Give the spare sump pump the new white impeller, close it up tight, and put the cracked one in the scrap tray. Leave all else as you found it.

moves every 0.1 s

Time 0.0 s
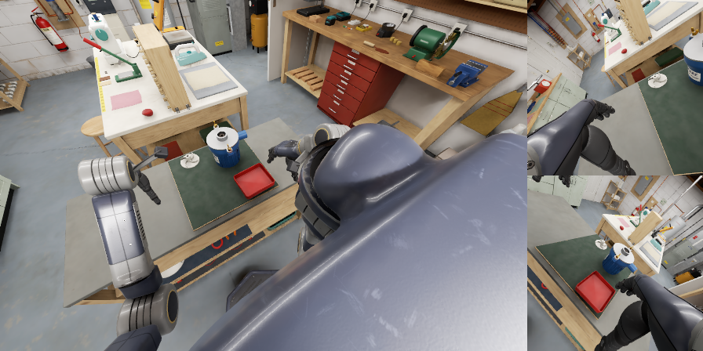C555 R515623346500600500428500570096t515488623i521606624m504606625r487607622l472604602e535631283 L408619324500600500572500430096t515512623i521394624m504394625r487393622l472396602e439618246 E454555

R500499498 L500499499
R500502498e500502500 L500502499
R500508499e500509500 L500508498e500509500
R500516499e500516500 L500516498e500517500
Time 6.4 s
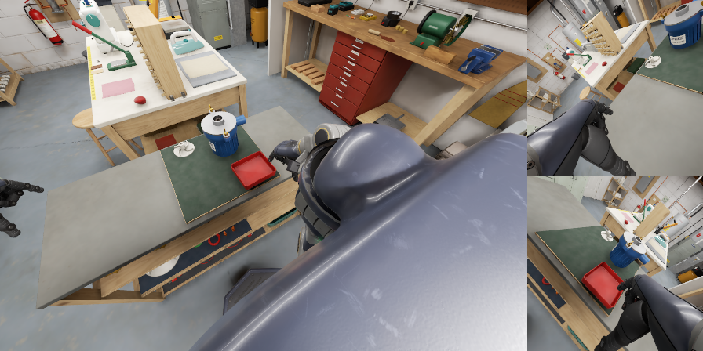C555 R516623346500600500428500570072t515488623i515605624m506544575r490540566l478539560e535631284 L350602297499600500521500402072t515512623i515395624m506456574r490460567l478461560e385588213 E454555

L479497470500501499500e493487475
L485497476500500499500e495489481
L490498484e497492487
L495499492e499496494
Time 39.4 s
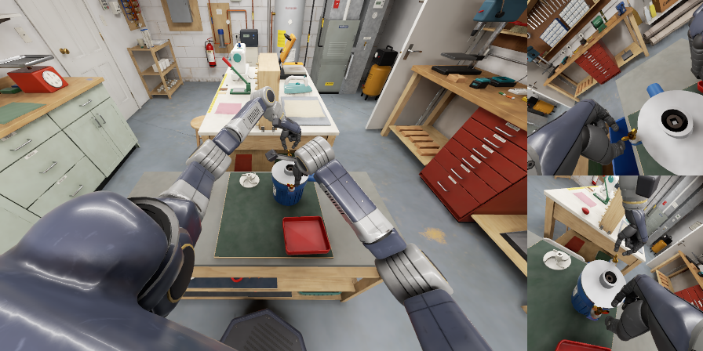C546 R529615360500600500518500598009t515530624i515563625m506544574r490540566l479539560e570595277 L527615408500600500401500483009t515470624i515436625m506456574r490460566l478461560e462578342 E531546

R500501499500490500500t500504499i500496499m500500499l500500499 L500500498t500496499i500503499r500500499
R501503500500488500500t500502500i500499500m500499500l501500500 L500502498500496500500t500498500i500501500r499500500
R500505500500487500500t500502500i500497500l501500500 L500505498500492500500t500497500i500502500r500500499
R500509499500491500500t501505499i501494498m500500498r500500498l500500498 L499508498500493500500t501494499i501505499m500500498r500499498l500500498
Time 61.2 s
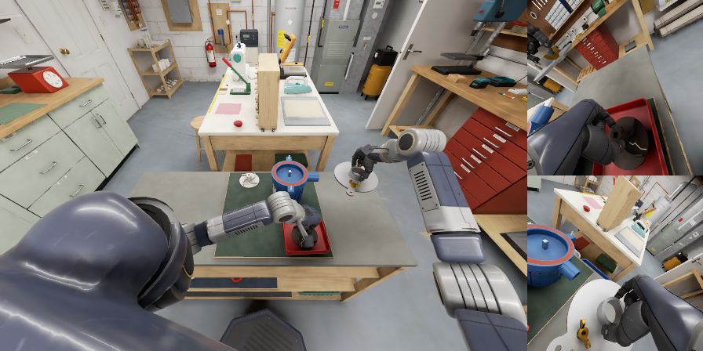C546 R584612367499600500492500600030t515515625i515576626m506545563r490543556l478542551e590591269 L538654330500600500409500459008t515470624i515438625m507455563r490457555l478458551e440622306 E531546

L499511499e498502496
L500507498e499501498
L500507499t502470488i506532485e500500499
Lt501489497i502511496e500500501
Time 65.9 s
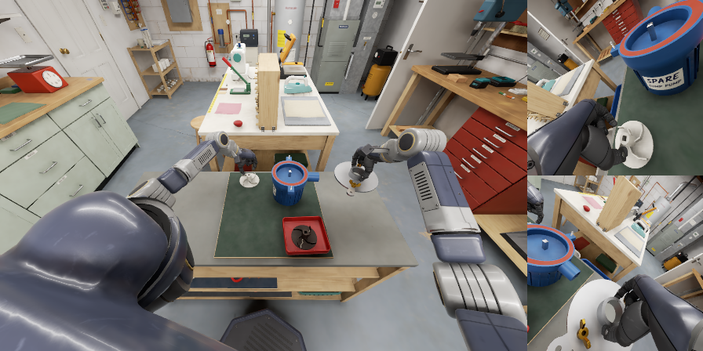C546 R584612366500600500492500600030t515515625i515576626m506545563r490543556l478542551e590591269 L481648405500600500418500443025t515481624i515425626m506457574r490460566l479461560e423596324 E531546

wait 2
L500499499
hold
L500500499
L500504499
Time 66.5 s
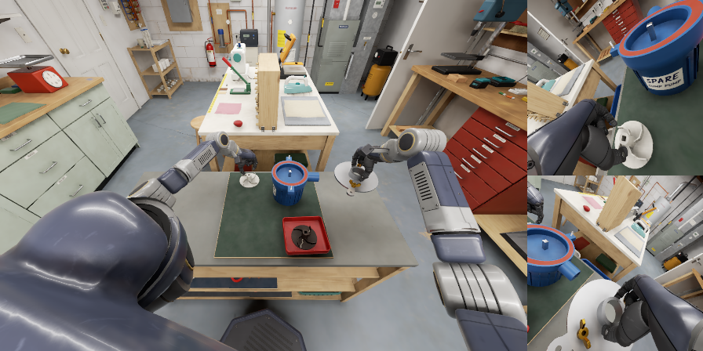C546 R584612366500600500492500600030t515515625i515576626m506545563r490543556l478542551e590591269 L481648405500600500418500443025t515481624i515425626m506457574r490460566l479461560e423596324 E531546

L500510500
L499515501
L500517500
L500514499
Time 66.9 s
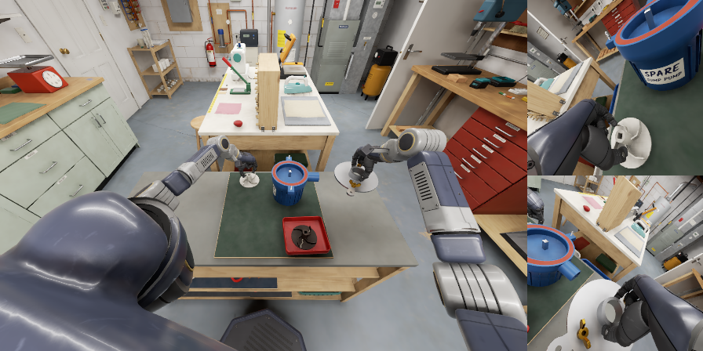C546 R584612366500600500492500600030t515515625i515576626m506545563r490543556l478542551e590591269 L481654406500600500418500443025t515481624i515425626m506457574r490460566l479461560e425599323 E531546

L500510498
Rt499514498 L500504498
hold
hold
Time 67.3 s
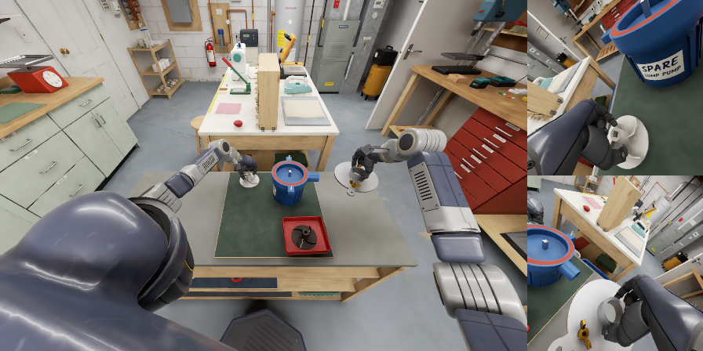C546 R584612366500600500492500600030t514515625i515576626m506545563r490543556l478542551e590591269 L481657406500600500418500443025t515481624i515425626m506457574r490460566l479461560e426600323 E531546

Lt500496500i500505500
Lt500495500i500506500
Li500506500
Lt500496500i500506500
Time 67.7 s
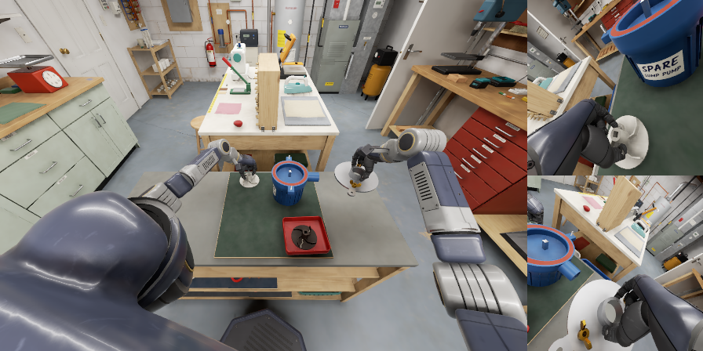C546 R584612366500600500492500600030t514515625i515576626m506545563r490543556l478542551e590591269 L481657406500600500418500443018t515477624i515431626m506457574r490460566l479461560e426600323 E531546

Lt500497500i500506500
Lt500497500i501506500
Lt499496500
Lt500496500i500501499
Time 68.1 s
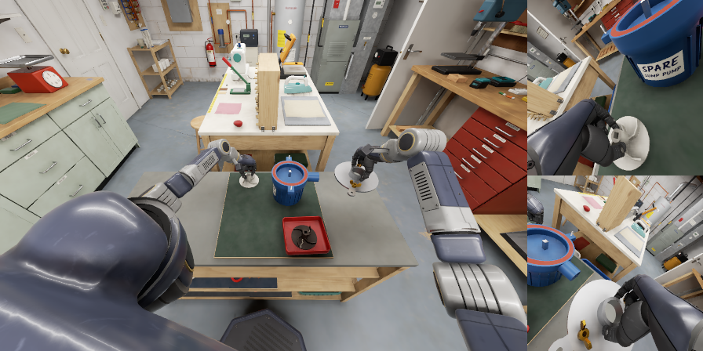C546 R584612366500600500492500600030t514515625i515576626m506545563r490543556l478542551e590591269 L481657406500600500418500443012t515473624i516436626m506457574r490460566l479461560e426600323 E531546

Rt502514498 Lt499500500i500503499
Lt501486496i502518494m500500498r500500499l500500499
Lt503471489i505532487m500500497r500500497l500500497
Lt505460481i508539479m500500497l501500497
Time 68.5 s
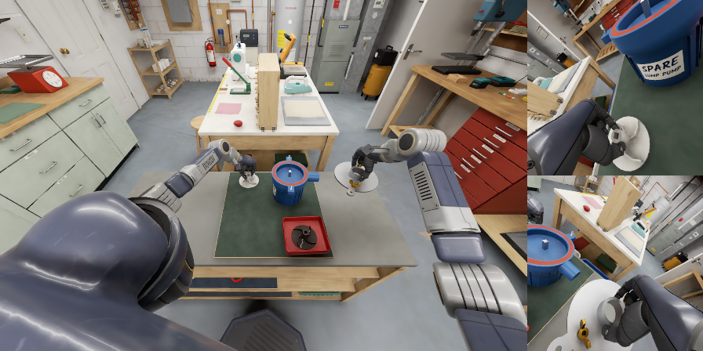C546 R584612366500600500492500600030t515515625i515576626m506545563r490543556l478542551e590591269 L481657406500600500418500443009t515472624i516440625m506457572r490460564l478461558e426600323 E531546

Li508537479m500500497r500500497
Lt505460480i507538478m500500497r500500497l501499497
Lm500500497
Lm500500497r500500497
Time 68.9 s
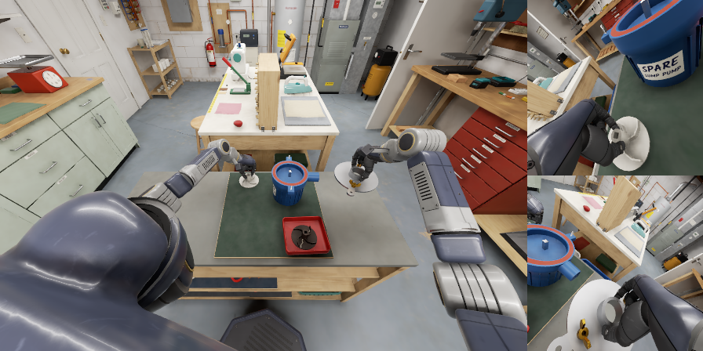C546 R584612366500600500492500600030t515515625i515576626m506545563r490543556l478542551e591591269 L481657406500600500418500443008t515471624i516439625m507456569r490460561l479460555e426600323 E531546

Lt506461481m500500497r500499497l500500498
hold
L501495499m500500497r500499498l500500498
L501489499
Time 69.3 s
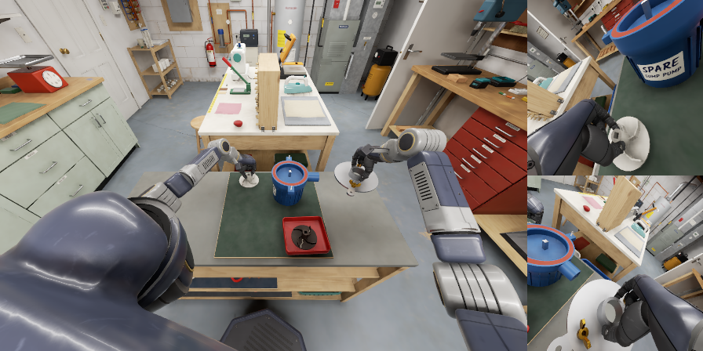C546 R584612366500600500492500600030t515515625i515576626m506545563r490543556l478542551e590591269 L481656406500600500418500443008t515471624i516439625m507456565r490459558l479460552e426600323 E531546

L503480499e497490505
L506471499m500499498r500499499l500499499e496487507
L512461499e498484510
L517455500e501480513
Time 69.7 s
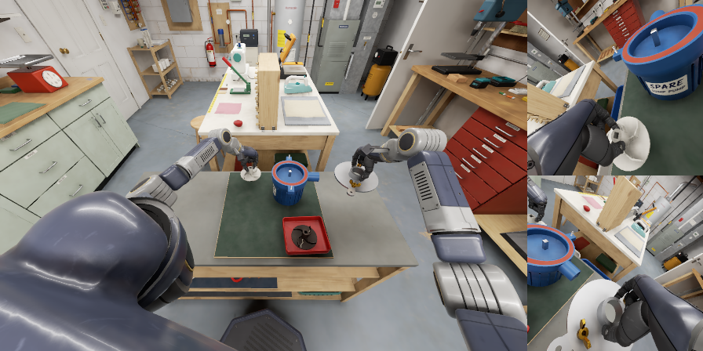C546 R584612366500600500492500600030t515515625i515576626m506545563r490543556l478542551e591591269 L485643406500600500418500443009t515471624i516439625m507455563r490458557l478459551e424595325 E531546

L521451500r499499499l500499499e505477516
L522450500e507476516
L522450500e509474517
L523452499e511475516
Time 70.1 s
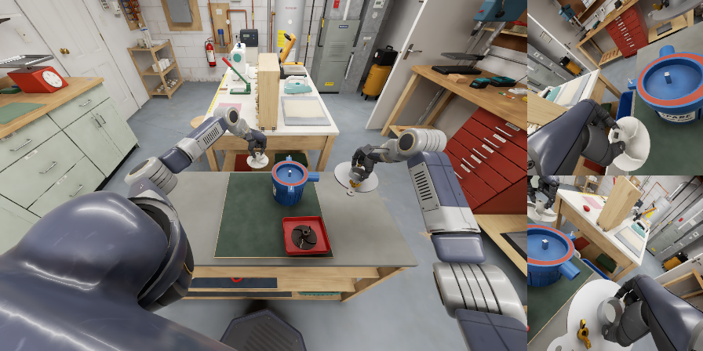C546 R584612366500600500492500600030t515515625i515576626m506545563r490543556l478542551e590591269 L494622407499600500418500443009t515471624i516439625m507455563r489458556l478458551e425584332 E531546

L525459494500501499500e511480513
L528468486e510485510
L533481476e508493506
L537492468e507498504
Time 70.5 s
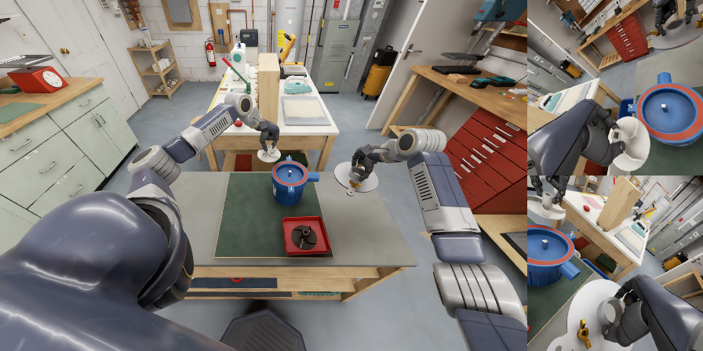C546 R584612366500600500492500600030t515515625i515576626m506545563r490543556l478542551e590591269 L507611400500600500417500444009t515471624i516439625m507455563r489458556l478458551e429578335 E531546

L538498464
L538498464
L535500467
L528502472500501500500e512499505
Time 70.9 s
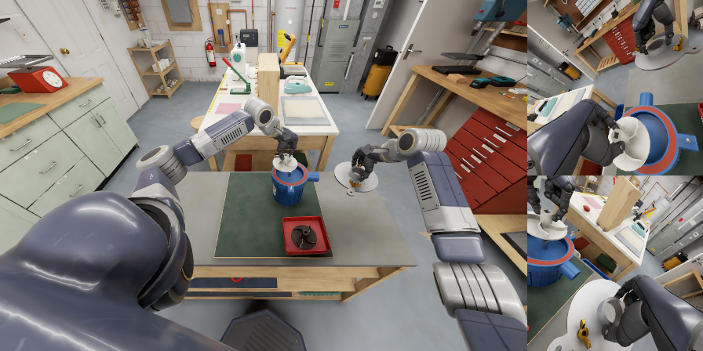C546 R584612366500600500492500600030t515515625i515576626m506545563r490543556l478542551e590591269 L523611386500600500417500444009t515471624i516439625m507455563r489458556l478458551e432579337 E531546

L518504481
L508504491500500500500
L503504495
L501503497
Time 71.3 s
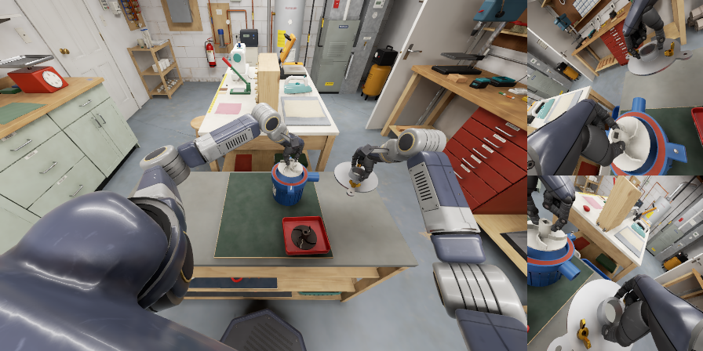C546 R584612366500600500492500600030t515515625i515576626m506545563r490543556l478542551e590591269 L526613382500600500417500444009t515471624i516439625m507455563r489458556l478458551e434579338 E531546

hold
hold
hold
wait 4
L500502500500499500500
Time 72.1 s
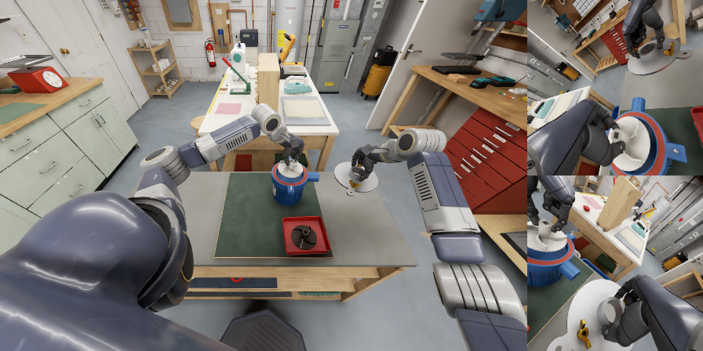C546 R584612366500600500492500600030t515515625i515576626m506545563r490543556l478542551e590591269 L526614382500600500417500444009t515471624i516439625m507455563r489458556l478458551e434579337 E531546

L500505500500498500500
L501507499500498500500
L501507499501498500500
L500507499
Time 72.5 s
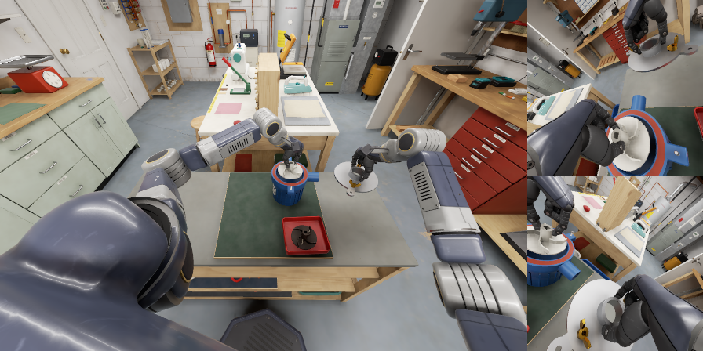C546 R584612366500600500492500600030t515515625i515576626m506545563r490543556l478542551e590591269 L526617383500600500419500442009t515471624i516439625m507455563r489458556l478458551e434581337 E531546

L500507498
L500507498
L500511498
L500515499
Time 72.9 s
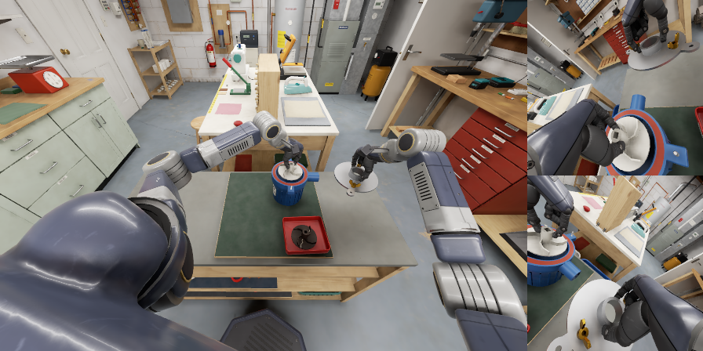C546 R584612367500600500492500600030t515515625i515576626m506545563r490543556l478542551e591591270 L527619384501600501419501442009t515471624i516439625m507455563r489458556l478458551e435583337 E531546

L500519499
L499521499
L499522499
L499521499
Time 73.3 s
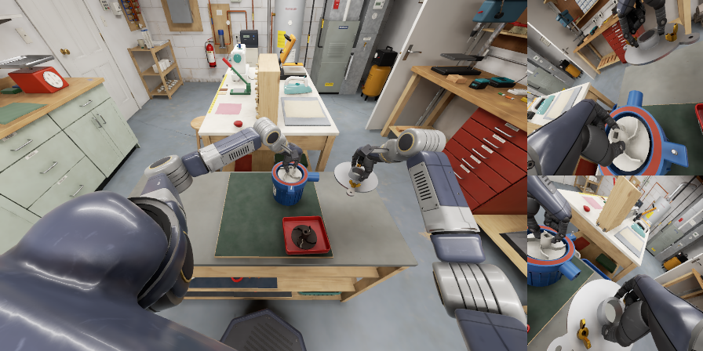C546 R584612367500600500492500600030t515515625i515576626m506545563r490543556l478542551e591591270 L527624384501600501419501442009t515471624i516439625m507455563r489458556l478458551e435585336 E531546

L499520499e501506498
L499518499
L499517499
L499518499
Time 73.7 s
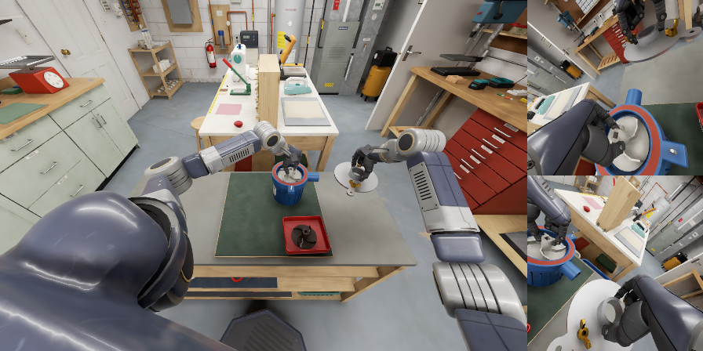C546 R584612367500600500492500600030t515515625i515576626m506545563r490543556l478542551e591591271 L527626385501600502419502442009t515471624i516440625m507455563r489458556l478458551e435586337 E531546

hold
hold
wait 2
L499510499
R499499501 L500504499t504469488i506530485
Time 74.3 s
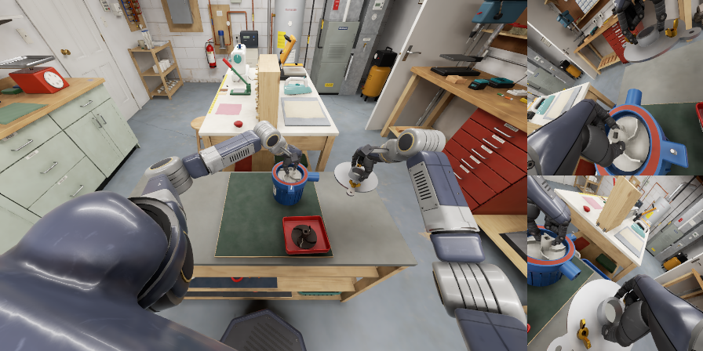C546 R584612367500600500492500600030t515515625i515576626m506545563r490543556l478542551e591591271 L527626384501600501419501442009t515471624i516440625m507455563r489458556l478458551e435586337 E531546

R494499502500499500500 L500502499t501489497i502511496
R487498502500497500500 L499501498t500501500i500499500
R477497504500495500500 L499500498t500501499i500497500
R468497507500493500500 L499499498t500502500i500497500
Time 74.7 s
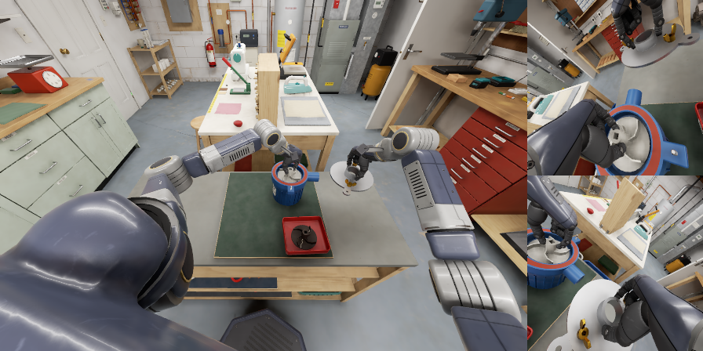C546 R579612368499600500488500599030t515515625i515576626m506545563r490543556l478542551e588590271 L527625383500600500419500442013t515475624i516438625m507455563r489458556l478458551e434586336 E531546

R463498508500492500500 L499495498t500503500i500496500
R461498508500492500500 L499489499t500506500i499491500m500501505r500500503l501502504
R461498509501492500500 L496481501500501500500t500504500m500502507r500501504l500501503
R461498509501492500500 L491477503500503500500t500495501i499502501m500501511r501502509l501502508
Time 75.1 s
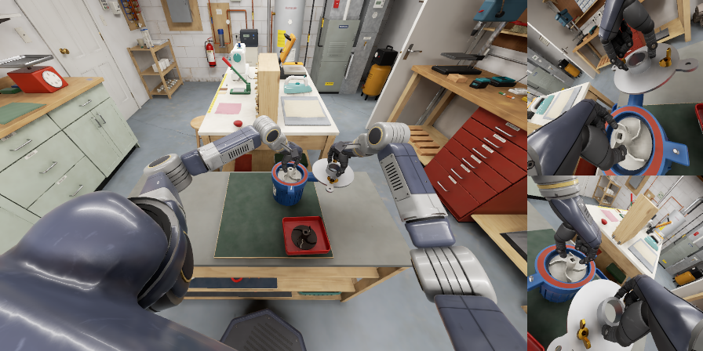C546 R562612373500600500476500597030t515515625i515576626m506545563r490543556l478542551e581588276 L526621383500600500418500442021t515479624i515430625m507457567r490458559l478460553e434584336 E531546

R462498508500492500500 L479479510500506500500t501494501i500503501e491487501
R461498508500491500500 L468484516500509500500t500495500i500505500r500501505
R461498509501491500500 L459488521500511500500i500503499
R461499509501492500500 L456491523500513500500t500491498i501511497m499500499r499500500
